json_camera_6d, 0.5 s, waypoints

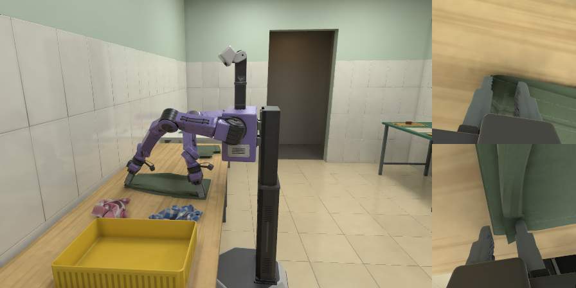R -72 253 1422, 27 94 21, 8 -24 97, 30. L -497 208 1571, -49 84 24, 7 -24 97, 30. Base. Camera 616, -1 -97 -24
{"right": {"position": [-0.072, 0.253, 1.422], "rotation": [-0.961, 0.242, 0.136, 0.077, -0.239, 0.968], "gripper": 0.030}, "left": {"position": [-0.497, 0.208, 1.571], "rotation": [-0.869, -0.492, -0.057, 0.071, -0.238, 0.969], "gripper": 0.030}, "base": [0.000, 0.000, 0.000]}

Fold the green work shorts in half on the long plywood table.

{"right": {"position": [-0.073, 0.250, 1.404], "rotation": [-0.961, 0.242, 0.136, 0.077, -0.238, 0.968], "gripper": 0.038}, "left": {"position": [-0.498, 0.205, 1.553], "rotation": [-0.869, -0.491, -0.056, 0.072, -0.237, 0.969], "gripper": 0.038}, "base": [0.000, 0.000, 0.000]}
